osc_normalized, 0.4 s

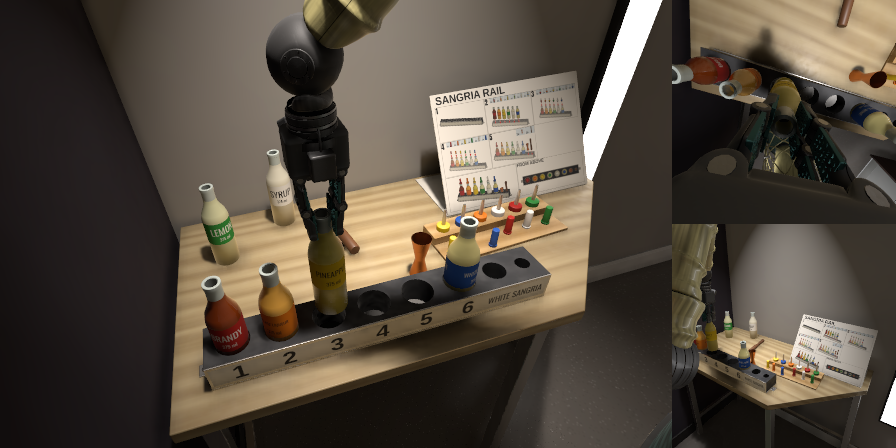R 621 58 271, 0 0 -100, -30 -95 0, 25. Camera 208 276 623, 68 -40 -61, -55 -84 -6

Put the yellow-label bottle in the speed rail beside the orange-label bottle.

[-0.031, 0.050, -0.023, 0.000, 0.000, 0.000, 1.00]
